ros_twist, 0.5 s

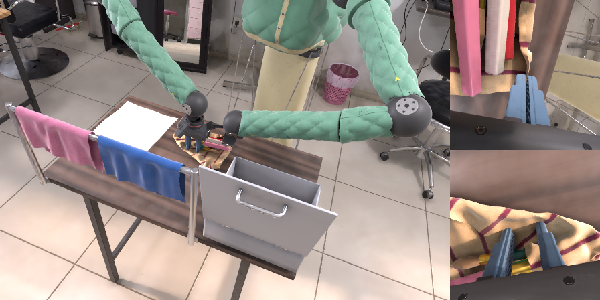R 623 7 774, 0 0 -100, 28 -96 0, 28. L 488 85 795, -48 -35 -80, -79 -23 57, 2. Camera 1330 587 1653, -62 -38 -69, -60 80 10

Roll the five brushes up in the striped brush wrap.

right_twist: {linear: {x: 0.000, y: 0.000, z: 0.000}, angular: {x: 0.00, y: 0.00, z: 0.00}}
right_gripper: {position: 0.024}
left_twist: {linear: {x: 0.000, y: 0.000, z: 0.000}, angular: {x: 0.00, y: 0.00, z: 0.00}}
left_gripper: {position: 0.004}
